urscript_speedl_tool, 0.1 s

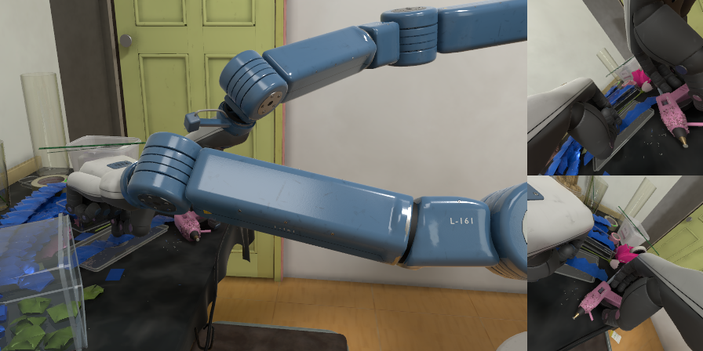R -118 354 807, -1 100 0, -68 0 73, 58, tips 22 27 177, 30 106 178, 6 106 178, -18 107 173, -39 109 155. L -252 354 728, -31 89 33, 59 45 -67, 0, tips 29 -63 114, 24 -68 177, 9 -62 106, -14 -57 94, -31 -55 85. Camera 1139, 0 33 94, 100 0 0

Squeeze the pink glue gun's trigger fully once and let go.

speedl(in_tool([0.000, 0.000, 0.000, 0.00, 0.00, 0.00]), a=5) # right
rq_move(164) # right
set_thumb([0.000, 0.013, 0.000]) # right
set_index([0.000, -0.015, 0.000]) # right
set_middle([0.000, -0.015, 0.000]) # right
set_ring([0.000, -0.014, 0.000]) # right
set_little([0.000, -0.012, 0.000]) # right
speedl(in_tool([0.000, 0.000, 0.000, 0.00, 0.00, 0.00]), a=5) # left
rq_move(255) # left
set_thumb([0.000, 0.000, 0.000]) # left
set_index([0.000, 0.000, 0.000]) # left
set_middle([0.000, 0.000, 0.000]) # left
set_ring([0.000, 0.000, 0.000]) # left
set_little([0.000, 0.000, 0.000]) # left
